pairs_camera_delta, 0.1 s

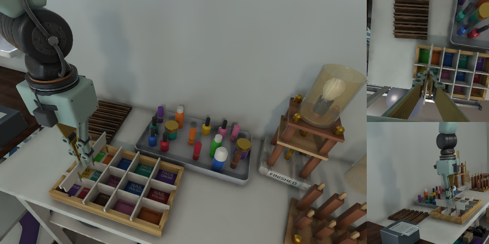R -278 96 578, -9 74 67, 96 25 -15, 4. Base. Camera 589, 9 -74 -67

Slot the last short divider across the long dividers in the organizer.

position x=+0 y=+3 z=+4 rotation rx=+0.1 ry=+0.1 rz=+0.1 grip=-4 | base forward=+0 left=+0 turn_left=+0.0
